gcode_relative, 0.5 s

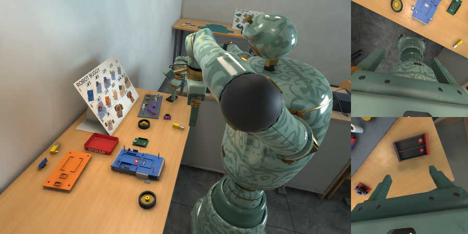R 350 -520 54, 0 0 -100, -52 -85 0, 90. L 333 102 350, 0 0 -100, 0 -100 0, 110. Base. Camera 413 679 728, -4 -82 -57, -100 -1 9

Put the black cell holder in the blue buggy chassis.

T1 G91 G1 X31.7 Y-39.7 Z-10.5
